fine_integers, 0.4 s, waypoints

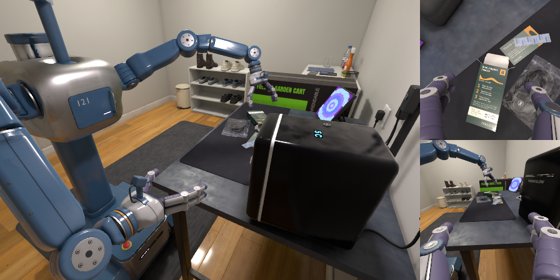R 615 -105 127, 1 99 -14, 100 -1 1, 126, tips 0 -75 145, 12 74 146, -12 74 146. L 643 575 132, 39 -19 -90, -65 -75 -13, 121, tips 0 70 145, 12 -68 147, -12 -69 146. Camera 873 -387 464, -42 75 -50, 87 48 -1
61536,-10456,12658,-13203,-13150,-11475,12610,0,-7479,14513,1151,7425,14635,-1152,7402,14650,64329,57506,13231,28202,-11029,6907,12124,0,6987,14514,1151,-6842,14673,-1152,-6853,14642

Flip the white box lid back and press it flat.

done
